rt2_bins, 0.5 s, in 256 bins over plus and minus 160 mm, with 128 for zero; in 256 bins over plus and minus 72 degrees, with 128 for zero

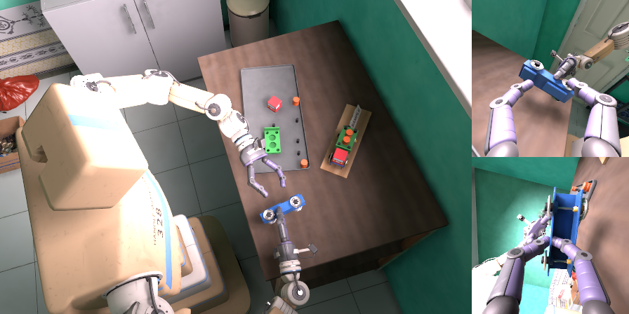R 414 -76 93, 24 97 8, 19 4 -98, 0, tips 0 -6 145, 0 7 146. L 423 -7 122, 16 -96 -22, -89 -24 40, 57, tips 0 37 146, 0 -37 147. Base. Camera 222 -399 1257, 11 42 -90, 93 -37 -6

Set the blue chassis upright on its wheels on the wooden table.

0 116 110 148 134 107 129 255 128 128 128 128 128 128 98 128 127 101 156 145 142 128 128 129 128 129 128 128 128 128
